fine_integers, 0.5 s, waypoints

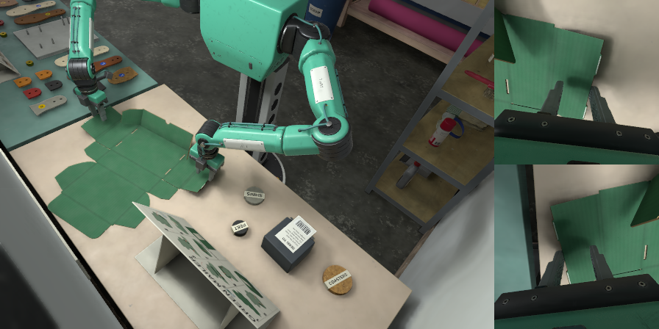R 512 -375 44, -1 8 -100, -6 100 8, 41. L 484 133 44, 0 -8 -100, -7 99 -8, 42. Base. Camera 1065 580 987, -58 -29 -76, -55 83 11
51180,-37488,4380,900,-31273,-1227,4132,48356,13348,4384,1043,-31347,1203,4164,0,0,0

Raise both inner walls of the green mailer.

51084,-36075,4961,1037,-31198,-1961,3960,48422,12040,5029,1074,-31302,1923,4000,1,1,-4
